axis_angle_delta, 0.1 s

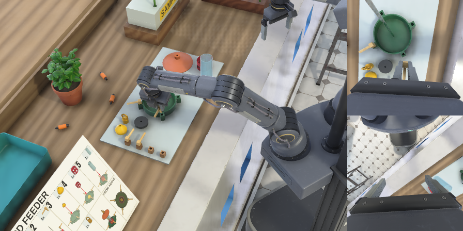R 377 7 1268, 0 0 -100, 0 100 0, 110. L 411 534 1104, 15 -20 -97, -80 -61 0, 13. Base. Camera -742 1033 2536, 58 -28 -77, -50 -87 -6

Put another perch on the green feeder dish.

right position: 0.0 0.0 0.0; rotation: 0.96 -0.27 -0.01 0.1
left position: 0.5 -0.5 -0.2; rotation: 0.01 -0.02 1.00 10.0; gripper: 0.8
base: 0.0 0.0 0.0
